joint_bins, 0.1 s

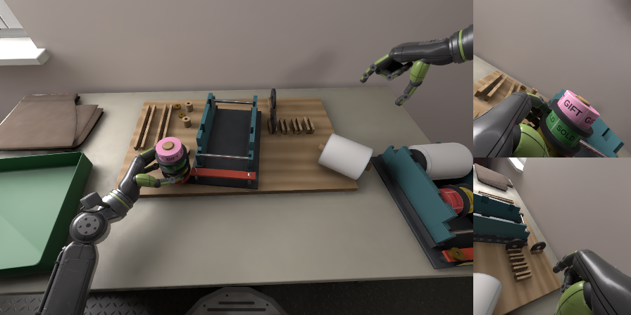R joints 83 62 -69 71 114 -68 -38, 567 -355 220, 6 18 -98, 71 69 17, 56, tips 15 -2 124, 15 95 125, 6 44 74, -10 40 66, -22 39 60. L joints -14 17 5 115 87 -31 8, 442 158 83, 37 -91 -18, -92 -34 -21, 63, tips 15 -8 124, 21 -88 125, 4 -85 125, -12 -86 122, -26 -82 111. Torso joints 344. Base. Head 0 52. Camera 97 -1 546, 62 0 -78, 0 -100 0

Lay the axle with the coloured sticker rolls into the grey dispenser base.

128 128 128 128 128 128 128 149 128 128 128 128 128 128 128 128 128 128 128 128 128 128 128 128 128 128 128 128 128 128 151 128 126 128 128 128 128 128 129 128 128 129 128 128 128 128 128 128 128 128 128 128
